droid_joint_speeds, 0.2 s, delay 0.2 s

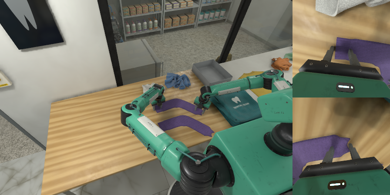R joints 80 35 -109 99 -103 68 -60, 550 -157 15, -1 -1 -100, -79 -61 1, 49. L joints 78 24 -102 70 86 -70 52, 684 146 14, -1 -1 -100, 7 -100 1, 49. Torso joints 677. Base. Camera -24 441 990, 64 -19 -74, -30 -95 -2

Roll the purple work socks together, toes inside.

[-0.01, 0.00, -0.01, -0.01, -0.02, -0.02, -0.04, 0.56, 0.00, -0.01, 0.00, -0.01, 0.00, 0.00, -0.01, 0.56, -0.001, 0.000, 0.000, 0.00]
